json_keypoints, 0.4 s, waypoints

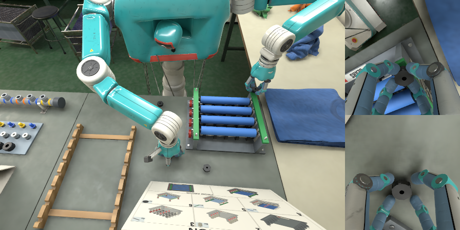R 535 -39 776, 0 -1 -100, -99 12 0, 37, tips 0 -25 123, 25 0 123, 0 25 123, -25 0 123. L 312 325 881, 2 3 -100, -15 99 2, 21, tips 0 16 123, 14 0 122, 0 -18 123, -20 0 123. Base. Camera 787 -21 1417, -56 0 -83, 5 100 -3
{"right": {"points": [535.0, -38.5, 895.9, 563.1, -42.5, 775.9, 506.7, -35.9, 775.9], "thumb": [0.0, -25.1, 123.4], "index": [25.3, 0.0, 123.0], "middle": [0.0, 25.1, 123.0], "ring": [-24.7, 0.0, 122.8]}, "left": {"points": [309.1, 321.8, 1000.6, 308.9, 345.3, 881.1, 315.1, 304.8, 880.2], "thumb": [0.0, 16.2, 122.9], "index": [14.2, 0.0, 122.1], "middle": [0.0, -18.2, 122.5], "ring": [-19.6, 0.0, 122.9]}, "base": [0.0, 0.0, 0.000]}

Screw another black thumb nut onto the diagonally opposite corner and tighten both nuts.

{"right": {"points": [534.6, -37.7, 895.8, 563.9, -42.0, 776.1, 507.3, -34.8, 775.6], "thumb": [0.0, -25.8, 123.4], "index": [25.6, 0.0, 123.6], "middle": [0.0, 25.7, 123.4], "ring": [-24.8, 0.0, 122.9]}, "left": {"points": [309.3, 326.5, 998.6, 322.3, 336.6, 879.0, 305.9, 317.2, 878.3], "thumb": [-2.0, -6.9, 107.8], "index": [-9.8, 0.0, 107.0], "middle": [-6.0, 13.9, 100.4], "ring": [16.4, 0.0, 96.8]}}
